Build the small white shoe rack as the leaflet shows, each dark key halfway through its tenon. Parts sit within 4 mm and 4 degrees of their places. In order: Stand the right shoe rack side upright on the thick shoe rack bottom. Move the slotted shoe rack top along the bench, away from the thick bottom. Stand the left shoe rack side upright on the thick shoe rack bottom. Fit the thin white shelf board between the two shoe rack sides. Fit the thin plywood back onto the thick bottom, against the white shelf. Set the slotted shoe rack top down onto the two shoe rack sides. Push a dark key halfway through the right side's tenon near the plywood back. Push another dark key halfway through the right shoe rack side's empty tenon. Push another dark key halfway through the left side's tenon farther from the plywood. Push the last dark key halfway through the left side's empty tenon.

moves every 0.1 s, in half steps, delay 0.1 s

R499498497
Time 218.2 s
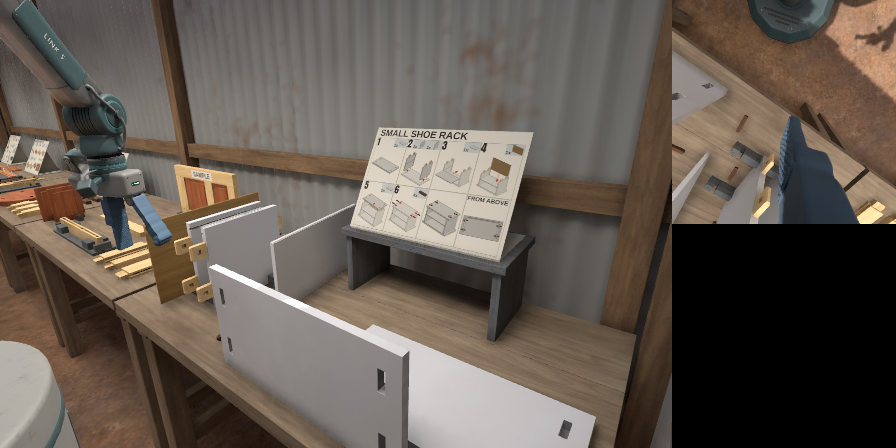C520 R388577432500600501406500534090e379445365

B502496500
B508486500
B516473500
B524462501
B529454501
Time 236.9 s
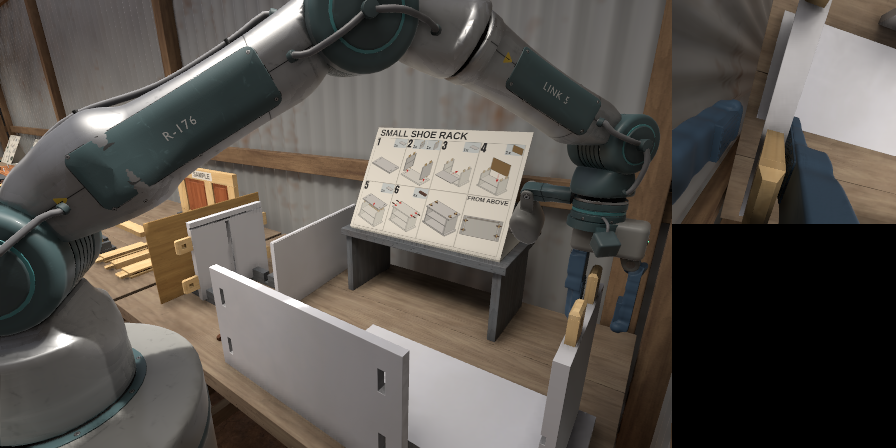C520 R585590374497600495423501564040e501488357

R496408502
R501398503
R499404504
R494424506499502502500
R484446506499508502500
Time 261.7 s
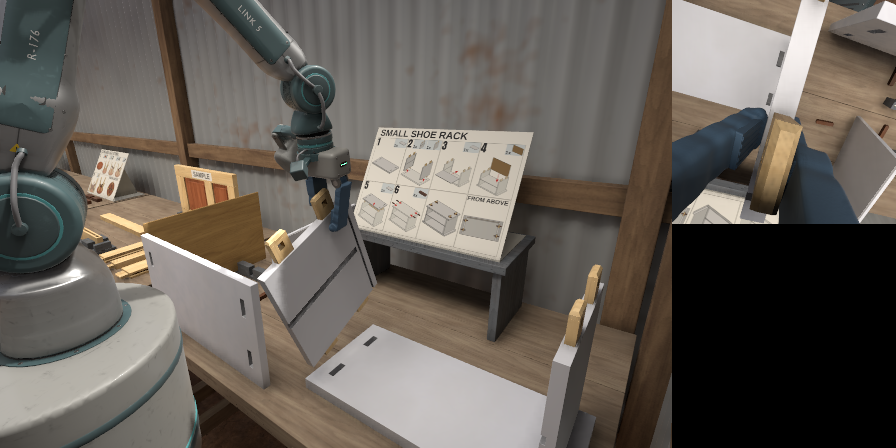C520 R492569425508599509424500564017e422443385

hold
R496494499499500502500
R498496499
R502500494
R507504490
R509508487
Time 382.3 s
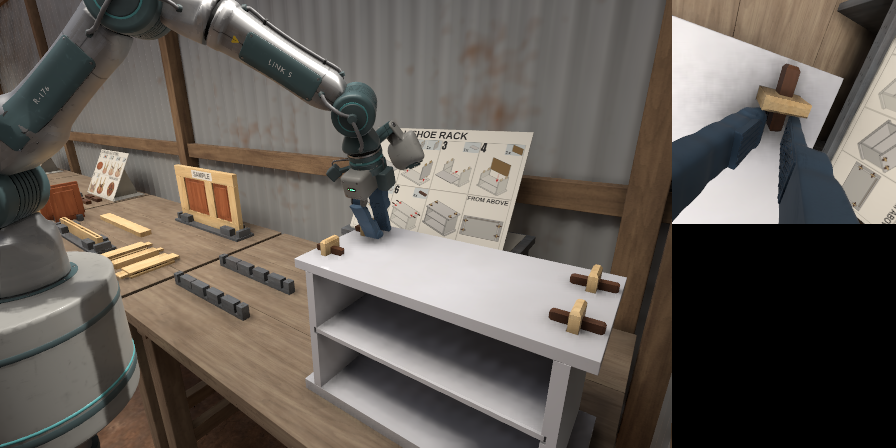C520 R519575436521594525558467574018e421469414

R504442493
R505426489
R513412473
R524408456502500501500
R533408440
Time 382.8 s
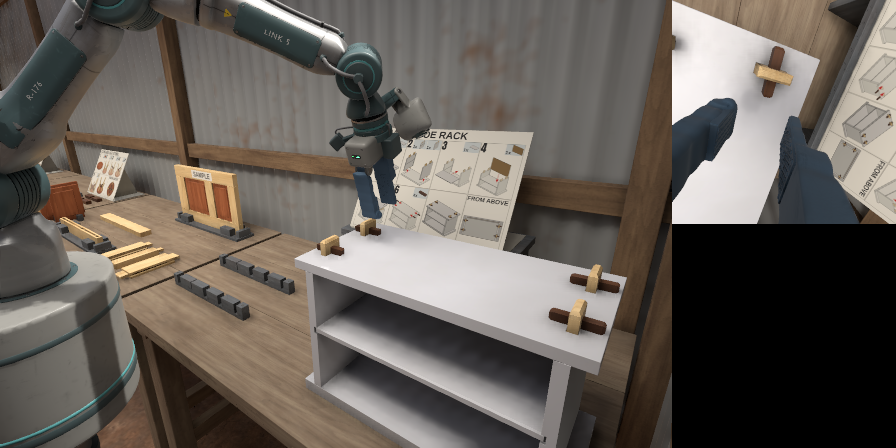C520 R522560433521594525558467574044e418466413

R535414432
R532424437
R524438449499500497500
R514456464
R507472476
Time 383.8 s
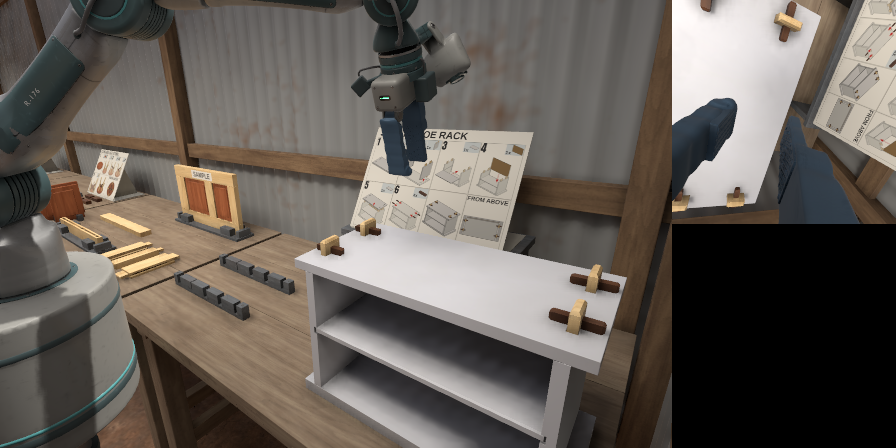C520 R532536415521594526558467574044e422471405

hold
hold
hold
hold
hold
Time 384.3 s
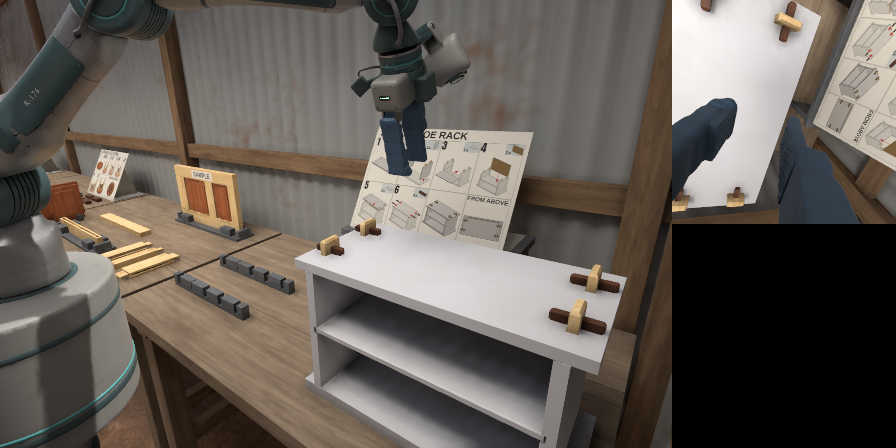C520 R532536415521594526558467574044e422471405

done
